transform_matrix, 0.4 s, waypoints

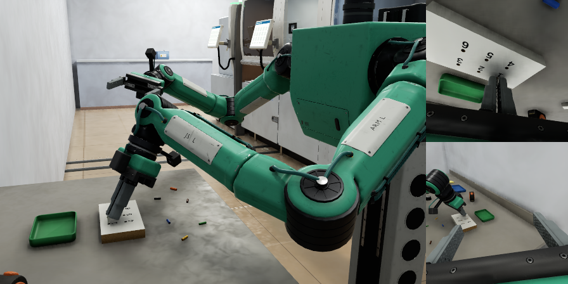R 599 -277 234, 59 80 -11, 80 -55 24, 110. L 677 119 40, 47 17 -86, -32 95 1, 4. Camera 706 833 350, -30 -92 -24, -95 31 0
right matrix: -0.136 0.797 0.588 0.599 0.227 -0.553 0.802 -0.277 0.964 0.242 -0.106 0.234; gripper: 0.110
left matrix: -0.820 -0.320 0.474 0.677 -0.271 0.947 0.170 0.119 -0.504 0.011 -0.864 0.040; gripper: 0.004

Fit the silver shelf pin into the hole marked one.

right matrix: -0.137 0.797 0.588 0.599 0.228 -0.553 0.802 -0.277 0.964 0.244 -0.106 0.234
left matrix: -0.820 -0.321 0.473 0.677 -0.272 0.947 0.171 0.118 -0.503 0.011 -0.864 0.038; gripper: 0.000
